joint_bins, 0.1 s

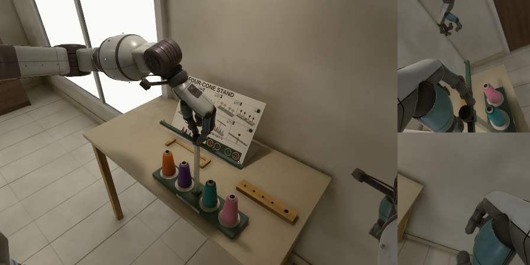R joints 87 68 -79 90 66 -49 28, 776 -497 242, -1 -1 -100, 100 0 -1, 20, tips 24 30 133, 25 87 135, 9 54 93. L joints 79 42 -65 121 66 -69 12, 577 -8 307, 1 0 -100, -48 88 0, 1, tips 3 -44 152, 41 -74 154, 9 -55 87. Torso joints 520. Base. Camera 204 -492 789, 49 62 -61, 79 -61 1

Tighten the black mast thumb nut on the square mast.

128 128 128 128 128 128 128 44 128 128 128 128 128 128 128 128 128 128 128 128 128 128 128 128 25 133 132 128 123 125 128 128 128 128 128 128 128 128
